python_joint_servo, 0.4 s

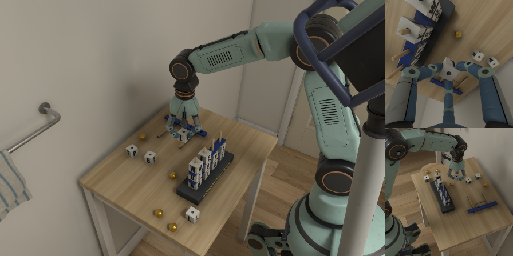R joints -1 8 101 0 59 6, 443 9 167, 1 0 -100, 100 -8 1, 33, tips 0 -23 146, 22 13 147, -22 12 147. Torso joints 152. Base. Camera 101 727 880, 30 -69 -66, -91 -42 3
arm.servo_j([-0.019, 0.137, 1.760, -0.001, 1.032, 0.100])
arm.gripper.move(0.033)
arm.move_thumb(0.000, -0.023, 0.146)
arm.move_index(0.022, 0.013, 0.147)
arm.move_middle(-0.022, 0.012, 0.147)
torso.move(0.152)
base.move(0.000, 0.000, 0.000)

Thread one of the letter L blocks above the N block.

arm.servo_j([0.006, -0.086, 1.930, 0.004, 1.093, 0.119])
arm.gripper.move(0.019)
arm.move_thumb(0.000, -0.021, 0.146)
arm.move_index(0.018, 0.011, 0.145)
arm.move_middle(-0.018, 0.011, 0.145)
